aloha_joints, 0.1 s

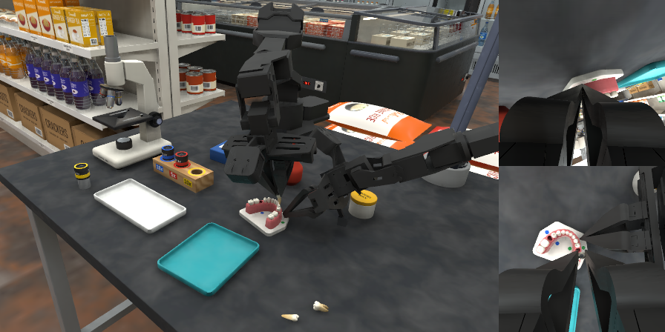R joints 38 45 51 12 94 13, 443 -116 833, -25 6 -97, -41 90 17, 8. L joints 59 46 74 -1 7 -20, 416 -110 782, 42 -68 -60, 91 30 29, 0. Camera 860 260 1167, -60 -65 -45, -75 67 3
[1.021, 0.804, 1.285, -0.018, 0.128, -0.351, 0.00, 0.665, 0.782, 0.885, 0.209, 1.639, 0.218, 0.11]

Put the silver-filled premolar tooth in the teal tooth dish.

[1.021, 0.804, 1.285, -0.018, 0.128, -0.350, 0.00, 0.666, 0.780, 0.881, 0.209, 1.645, 0.219, 0.04]
